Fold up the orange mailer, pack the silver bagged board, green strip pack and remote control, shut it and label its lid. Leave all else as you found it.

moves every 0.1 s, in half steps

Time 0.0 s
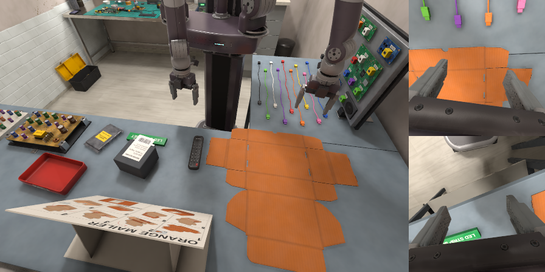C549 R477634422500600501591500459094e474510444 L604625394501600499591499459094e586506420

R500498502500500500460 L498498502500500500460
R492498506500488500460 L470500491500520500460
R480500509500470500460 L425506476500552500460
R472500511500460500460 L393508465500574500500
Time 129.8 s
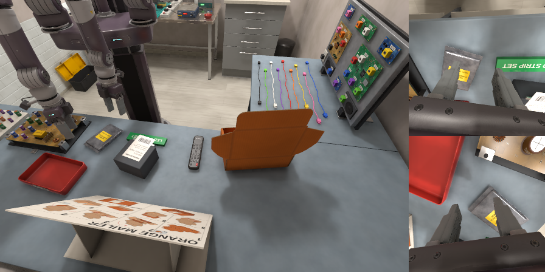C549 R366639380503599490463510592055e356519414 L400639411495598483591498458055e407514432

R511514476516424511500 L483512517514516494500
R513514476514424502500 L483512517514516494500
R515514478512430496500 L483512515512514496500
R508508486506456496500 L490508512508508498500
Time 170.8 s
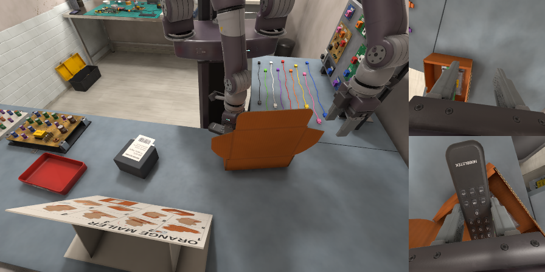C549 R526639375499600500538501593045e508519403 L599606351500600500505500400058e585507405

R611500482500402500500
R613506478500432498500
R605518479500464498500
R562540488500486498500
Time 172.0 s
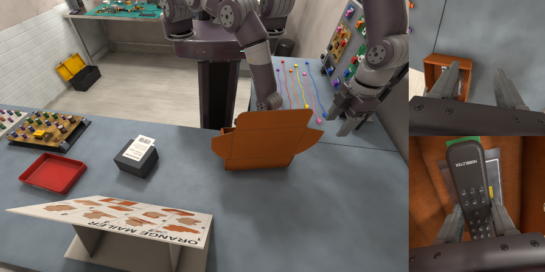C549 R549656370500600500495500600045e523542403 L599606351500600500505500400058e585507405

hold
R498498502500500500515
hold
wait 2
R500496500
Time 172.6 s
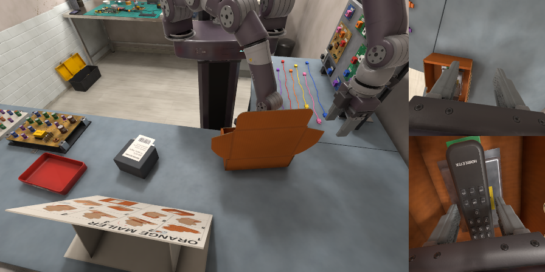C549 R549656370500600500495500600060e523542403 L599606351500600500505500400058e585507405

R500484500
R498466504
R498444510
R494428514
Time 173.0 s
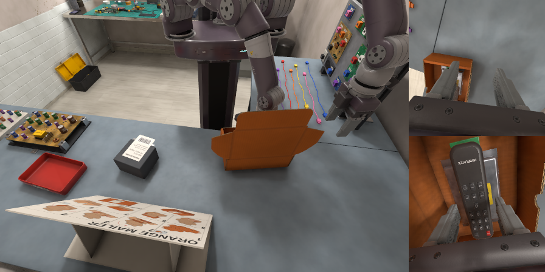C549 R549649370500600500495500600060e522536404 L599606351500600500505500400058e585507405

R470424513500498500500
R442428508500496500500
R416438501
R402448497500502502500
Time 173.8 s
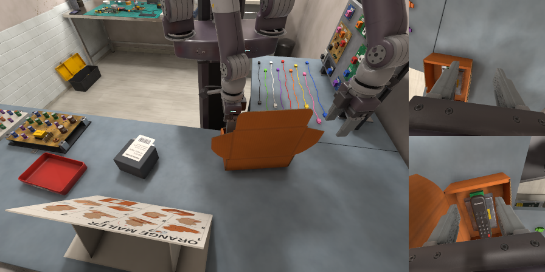C549 R517623370500600500498500600060e500507406 L599606351500600500505500400058e585507405

R402440489500508502500
R415434481500506502500
R437440462502502502500
R460454443502496502500
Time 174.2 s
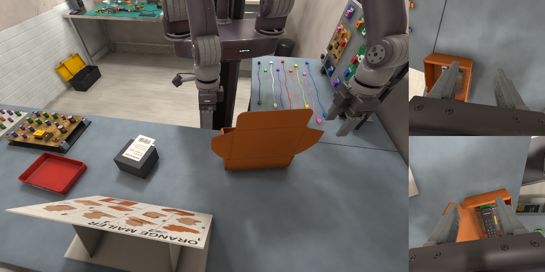C549 R500611365500600500502500600060e488499408 L599606351500600500505500400058e585507405

R487474418500490502500
R507490408500488502500
R510498440500492500500
R505500482498496500500
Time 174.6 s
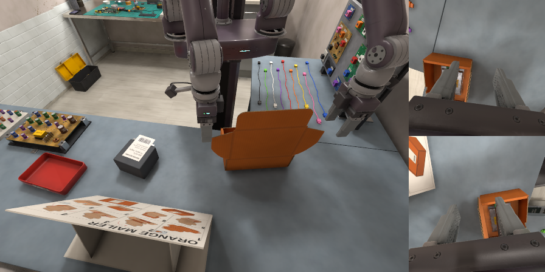C549 R499607348500600501495499600060e488505401 L599606351500600500505500400058e585507405

R500498502
hold
R502504502500500496466 L496502504500500504468
R516528505501500476500 L482526505499500524500
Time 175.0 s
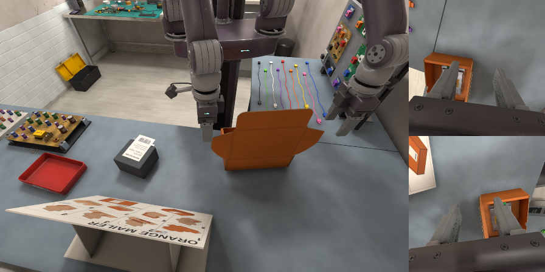C549 R500608348501600500494500600039e488505401 L599606352499600500505500400053e585507405

R530548507501498460500 L468546509499500540500
R532546505501500470500 L468548507497498530500
R526536503500500488500 L472538505498498512500
R516522505 L482522503
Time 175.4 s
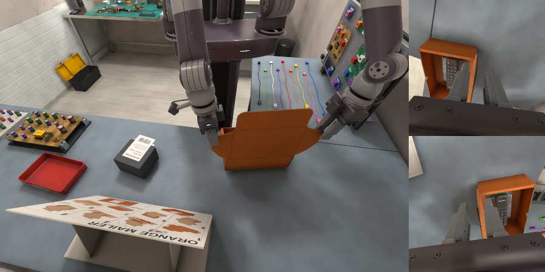C549 R506617349520598502494500600026e486511397 L593616352480598499506500400026e589513402

R506510504 L490508504
hold
hold
hold
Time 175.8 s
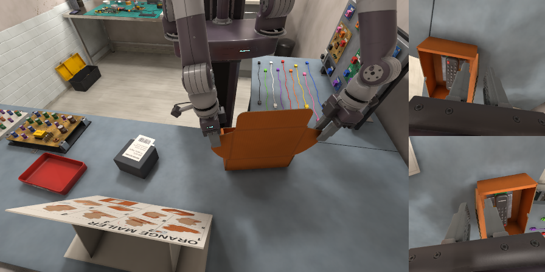C549 R507619349520598501494500600026e486512397 L591618353479598499506500400026e589514402

R500498502500500498474 L500498502500500500474
R500498504500502498500 L500498504
R498498508500506500500 L498498506500494500500
R498498510498514500500 L498498510500486500500
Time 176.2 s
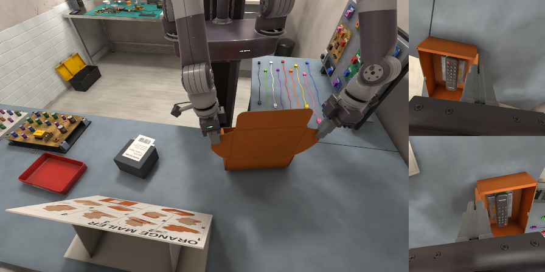C549 R507619350521598501496500600002e486512397 L592618353479598498508500400002e589513402

R500500514498526500500 L495500516500474500500
R501500520500540500500 L495500522500460500500
R505500526500556500500 L491500526502446500500
R509500530502566500500 L487500530504434500500
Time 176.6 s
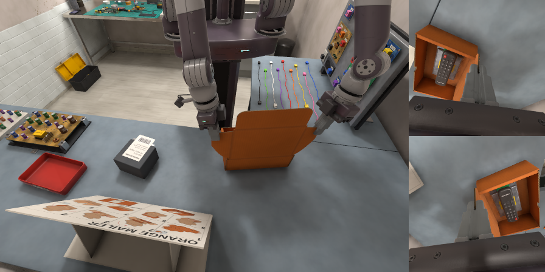C549 R507619354520598494525501597002e487508400 L591618357480598491536499407002e588509405

R513500532502572500500 L481500531502428500500
R519500533500576500500 L477500531502424498500
R523502531502578500500 L473500527504422498500
R527502525502576498500 L471500523504424498500
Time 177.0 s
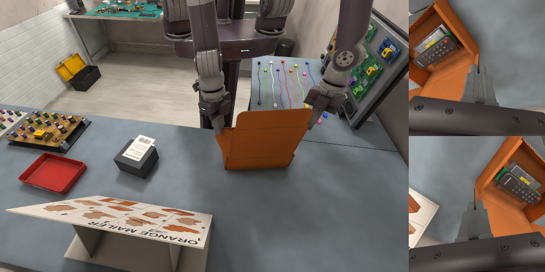C549 R511619360514598484573501568002e492503405 L586618363487598482581500441002e584504410

R527502521500572498500 L469500517502426498500
R530502515502568498500 L470500513502430500500
R528502511502562498500 L474500507504438500500
R524502509500554498500 L476500503502446500500
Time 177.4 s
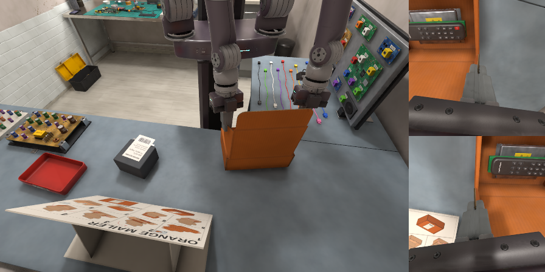C549 R517619363504598479597500522002e500502408 L580618365498598478599500489002e577500409

R522502507500548498500 L480500501502452500500
R522502505502552498500 L478500501502450500500
R524502501502558498500 L476500497502442500500
R522502501502556498500 L476500497502440500500
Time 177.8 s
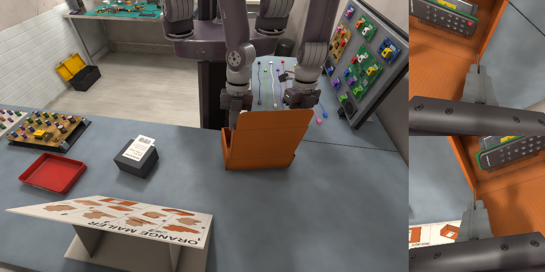C549 R523619363496598479599500483002e505505410 L574618364506598479596500527002e570500408

R512502500500534498500 L486500500502462500500
R502502502500512498500
hold
hold
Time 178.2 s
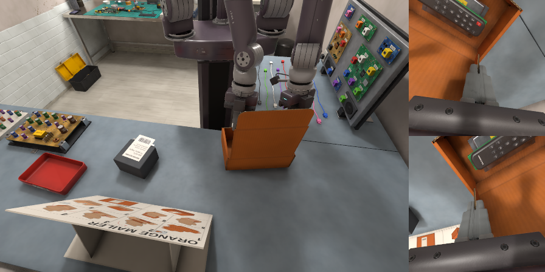C549 R525619363494598480595500469002e507506410 L572618364508598480591501541002e568500408

R494502504500498500540 L502500504502500500540
R492500504500492500540 L504500506502506500540
R486498506500480500540 L510498508502520500540
R482492505500468500540 L514490508502534500540
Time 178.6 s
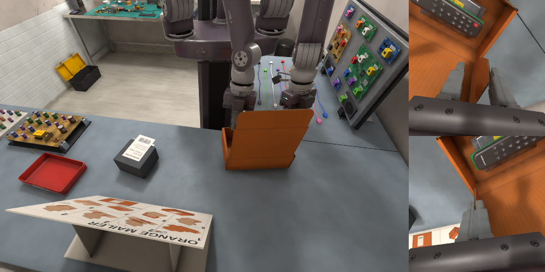C549 R523619363495598479597500477002e506505410 L574618364507598480594501534043e569500408

R482472509500464500540 L514470510500536500540
R484446509500466500540 L512448510500534500521
R490424508500470502540 L506426508500530498500
R498410504500468504540 L500412504500532496500
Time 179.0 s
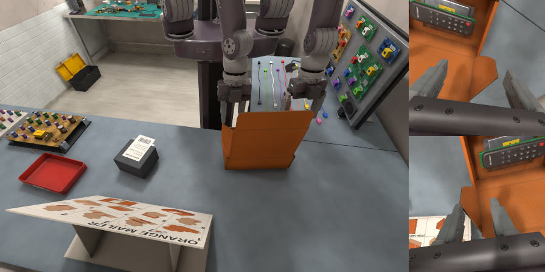C549 R520609364500598478600500502060e500496414 L576608366502598479600500510094e573492414

R500404502500448508534 L498404500502552490500
R498404496500426514500 L500406494505574482500
R496414486501412516500 L503416484505588476500
R497432476503406516500 L505432474509592474500
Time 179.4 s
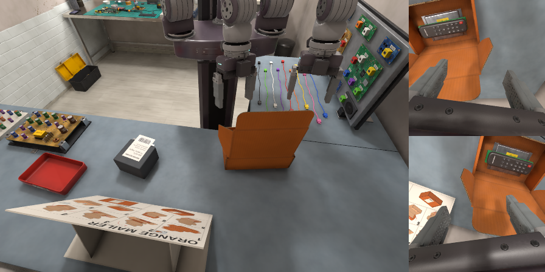C549 R520589363503598479586508550094e495487422 L577588365503598479591489461094e571483425

R503456466504402514500 L499456466513594472500
R511480462504404514500 L493480460515594474500
R521498463504410510500 L485500460517590479500
R527510469502418508500 L477512465519580481500
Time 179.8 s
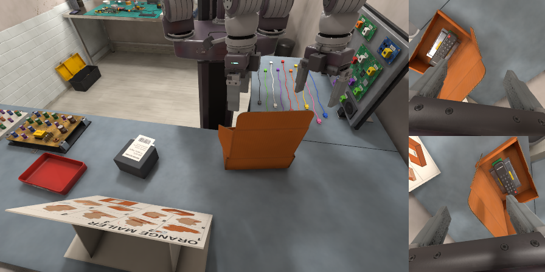C549 R523584355507599486531511594094e495489417 L575583356509599486541483410094e569485420

R525526479500434504500 L475524477515564484500
R520538489500454502500 L478536487508544488500
R516544497500474500500 L484544495504524494500
R510542500 L490542500
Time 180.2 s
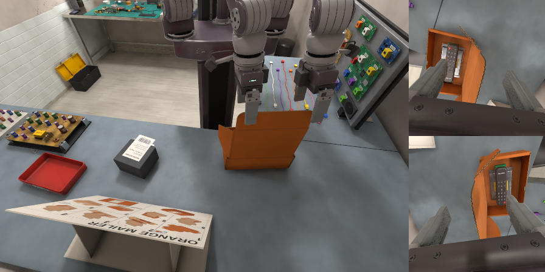C549 R528592351509599490494510599094e498496410 L571590352514599491506490401094e566491413

R504526502 L496526502
L498508502
hold
hold
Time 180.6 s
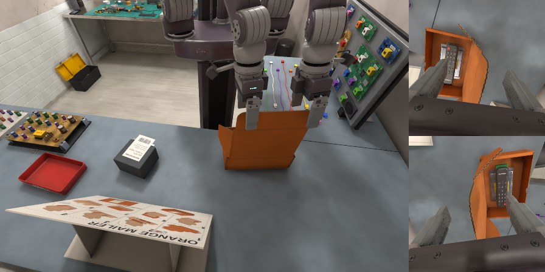C549 R528595351509599490494511599094e499498409 L570594352514599490506489401094e565493411

hold
hold
R498498504500502500460 L498498502500502500460
R498498506500504500460 L498498504500504500460
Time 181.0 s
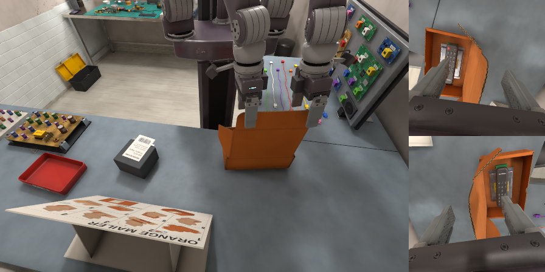C549 R528595352509599490495510599064e499498409 L570594352514599490505489401073e565493411

R500498506500504500460 L498498504500504500460
R500498504500502500460 L498498502500502500460
R498498502500500500460 L498498502500500500460
R498498504498500500500 L500500504498500500481
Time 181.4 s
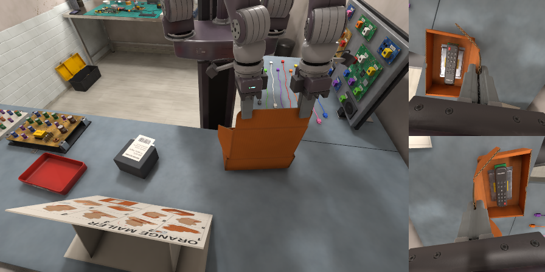C549 R528595352509599490497510599002e499497410 L570594352514599490504490401006e565493411

R500500512490500500500 L500502510490500498500
R497504522482498499500 L501504520482500497500
R497508532474498501500 L501508532474498497500
R495510538468500501500 L503510538468498497500
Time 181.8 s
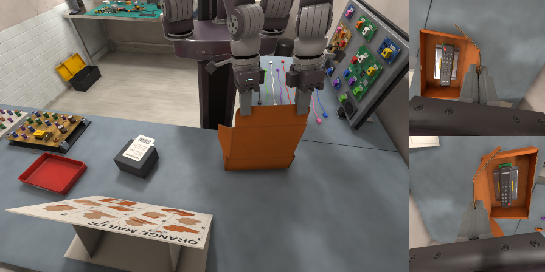C549 R528596357510596474497526597002e499493415 L570594357516595475504474404006e565489417

R493512538468500503500 L503512538468500499500
R493512536470498503500 L501512538472500499500
R495512530472498501500 L501512532474500499500
R495510518472500501500 L501512520472500499500
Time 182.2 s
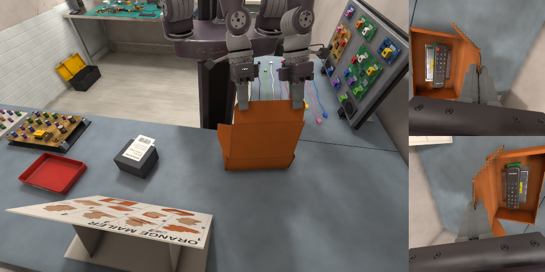C549 R528597363511588454497547588002e498492426 L569596363516587454503453412006e565489429

R498508504470500501500 L502510506470500499500
R498506490468500501500e485536536 L504510492470500499500e504548552
R499504482470500501500e502510508 L505510484472500499500e501530516
R499504478472500501500e508502496 L505508480474500499500e500522498
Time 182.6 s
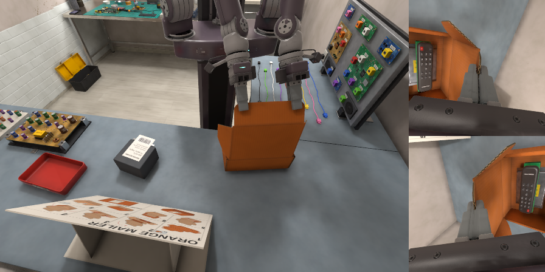C549 R528598362512576436497565576002e495500434 L569597362516575436503435424006e565498440

R499504482478502501500e508506492 L503508484478500499500e498518494
R496500492488502502500
hold
hold
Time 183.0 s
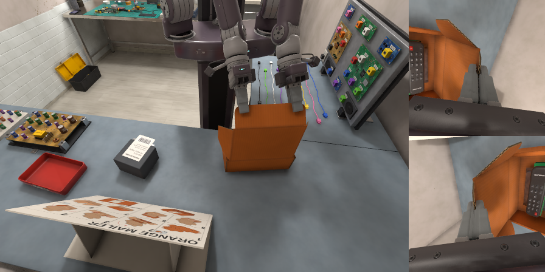C549 R528599360512571430497570571002e496502434 L569597360516570430503429429006e565500439

R496494496504502502540 L502500498506500500540
R496490494512502502540 L502496494514500500540
R496488490522502503540 L502490492522500499540
R496490490528502503540 L502486492528500499540
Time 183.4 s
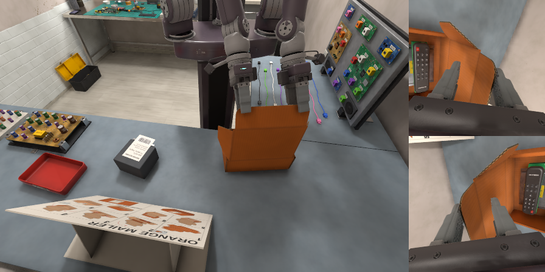C549 R528597359511579440497561579062e497497430 L570596359516578440503439421070e565496435

R498488490530500503540 L500484490530500501539
R498484492524500501517 L500484492524500503500
R494478492518502503500 L504478492520500503500
R492476496514502502500 L508476494516502503500
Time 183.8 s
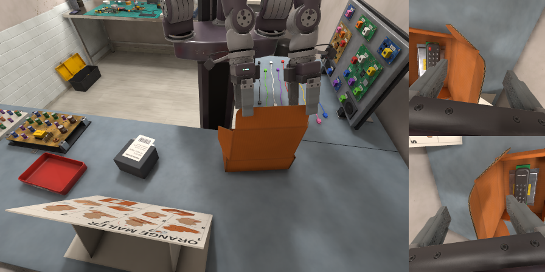C549 R527594357508588454497546589094e500489421 L571593357515588455504454411094e565486424

R492478498514502502500 L508476494514502502500
R492474496518504501500 L510472494516496505500
R488466496524514497500 L512466494520486511500
R484460495530524495500 L510460494523480517500
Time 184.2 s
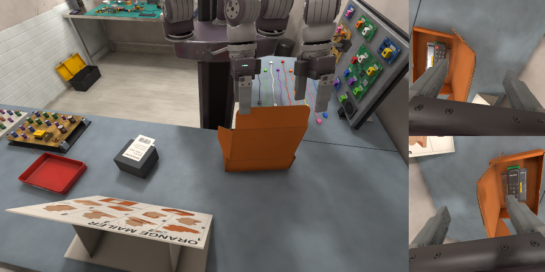C549 R524588355506595468504532595094e497487421 L574587356512594469512467406094e567483423

R482466497526546489500 L512466494519460525500
R480476495521572485500 L516476495511432528500
R482484495515588484500 L518486497505414528500
R484490495507594484500 L516492497499408528500
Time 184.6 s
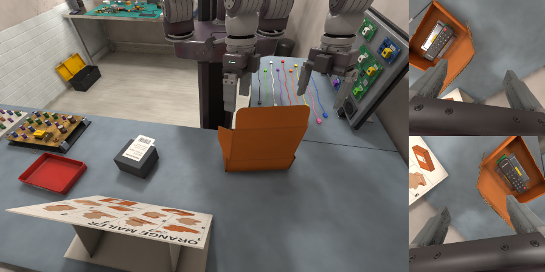C549 R521583354502598479557516580094e495487419 L578582355504598480563482425094e571484422

R488496496503594482500 L510494496497408526500
R492498496501594482500 L506496496497408522500
R494502494505592478500 L504498494497408520500
R496506492509588470500 L502500492497410516500
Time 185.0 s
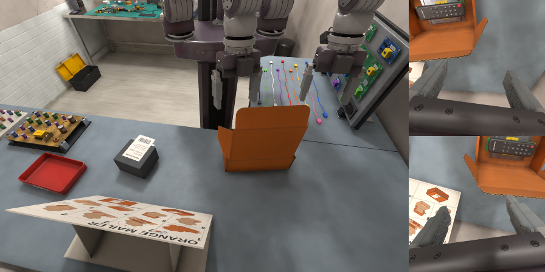C549 R519584352503598481597502524094e494488417 L579582353501598479599496484094e573485421

R496506494507562476500 L500502494500438510500
L498500498500474504500
R498498502500504498500
hold
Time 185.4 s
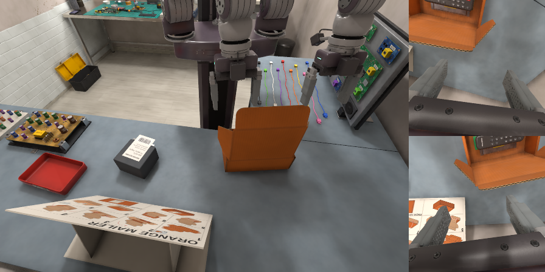C549 R519584351507598482600494504094e493489416 L579582352502598479600499504094e573486420

hold
L498498502
hold
L496498502
hold
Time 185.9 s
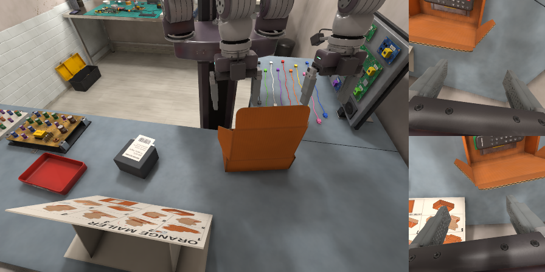C549 R519584351507598482600494504094e493489416 L579582352502598479600499504094e573486420

hold
R498510514498500500500 L496508492504484512500
R495522524498500502500 L493516482505466522500
R497526516498498502500 L493520476507458528500
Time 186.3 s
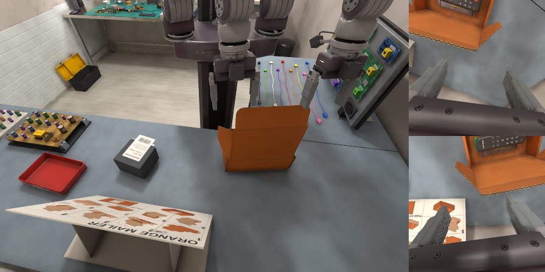C549 R519587354506598481600494505094e493488417 L578584350496598481598507516094e574488417

R500524506 L493522476507460528500
R500522510500500498500 L493534482505470522500
R497516518500500496500 L494546490504482512500
R497520526498500498500 L496554500500490506500
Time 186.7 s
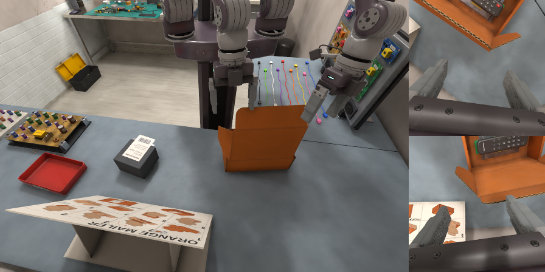C549 R519591356508598481600493505094e494489416 L577592346484597484590521539094e578495410

R497528530 L496560508
R497534530496500500500 L496562512
R497538526496500500500 L496560512
R497544522496500500500 L498546512
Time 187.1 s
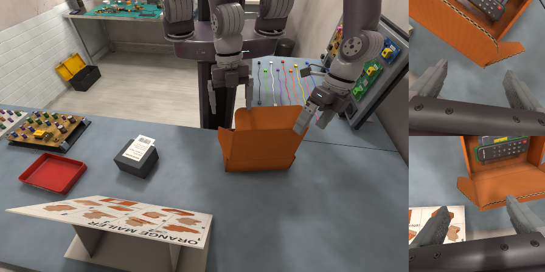C549 R518597362510597478599491506094e494489417 L576605347483597483589522540094e579500405

R497550518496500500500 L500534514
R500554512500498498500 L500518514
R500552502502498494500 L500506512
R498546498506500492500 L500500508
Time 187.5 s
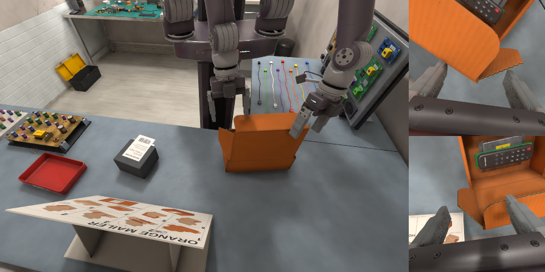C549 R519608364513597478599488507094e496493412 L577611349484597483589522540094e579502404

R498538494508500492500 L498500508
R496532496512498492500
R498524496512498492500
R498514500
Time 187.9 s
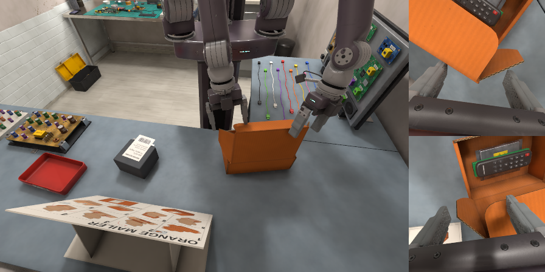C549 R519615363520597486598481507094e495499406 L576611350483597483589522540094e579502404

R498506502502500500500
hold
hold
R500500498500490502500 L496500502500496500500
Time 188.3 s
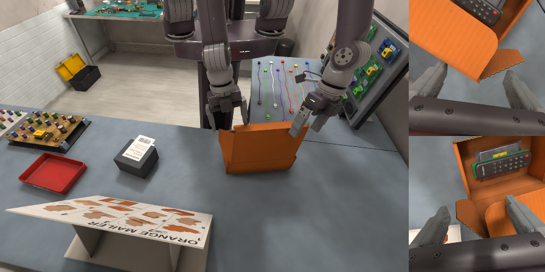C549 R519616363520597487598481507094e495500405 L576611350484597483589522540094e579502404

R502500494498480502500 L494500504500494502500
R506500494496482504500 L490500504
R512500496498486504500 L488500502500498500500
hold
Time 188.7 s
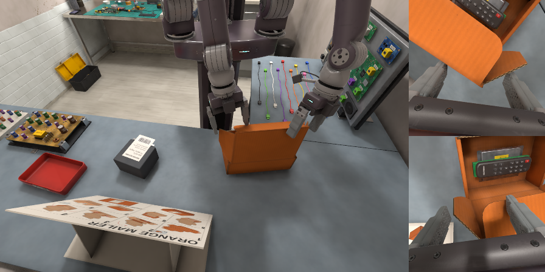C549 R520616361520597488596482520094e495501404 L574611351483597483587523543094e578501404

R504500502
hold
hold
R512500504502502500460 L486498502
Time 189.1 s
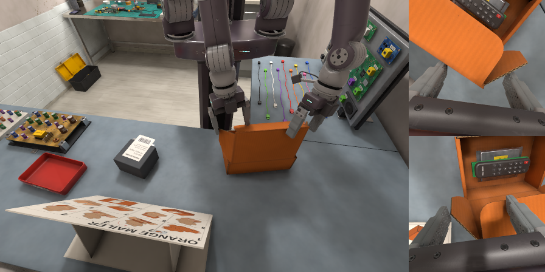C549 R521616361520597488596482520094e496501404 L574611350484597483587522543094e578501404

R522502505504504500460 L474498501
R520504503504506502460 L472500503498500502500
R512508500506508504479 L476500505
R508510502504508506500 L482500509500502502500
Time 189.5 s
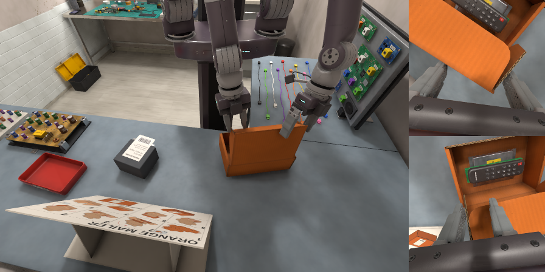C549 R525617362518598491597484515041e498503404 L569611351483597482587523543094e575501404

R506512506500508508500 L488500514498502504500
R503514516500508510500 L493502522496504506500
R501514526500508512500 L495506530496506510500
R501518530500506512500 L493510536496508512500
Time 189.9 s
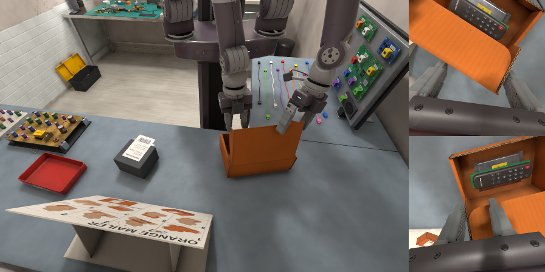C549 R525620365509599490599492510041e502503405 L568613356478595480588529539094e576500405

R501518530500504510500 L493512536496510510500
R501512520 L495508526
R502502508500500502500 L496502512500502504500
hold
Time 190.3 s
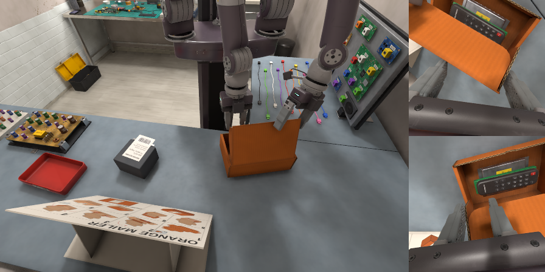C549 R524622369505599490600496509040e505504406 L568614359474594479588532535094e578500406

hold
R498510508496494498500 L494508514500504504500
R495524516492490496500 L493516526498508508500
R495534522490492496500 L491526534498512510500
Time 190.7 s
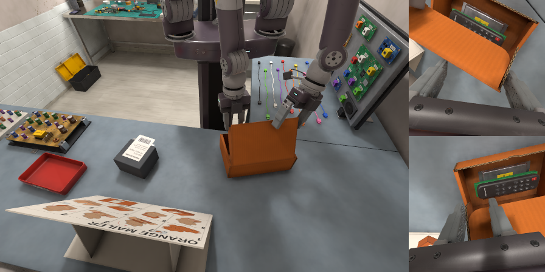C549 R524626371507599487599495514040e505505405 L567617363470593479588536531094e579501406

R497540524488498494500 L489530538498516510500
R499544524490500494500 L489536540498518510500
R499540520492500496500 L491534536498518508500
R500524514 L493522524500512504500
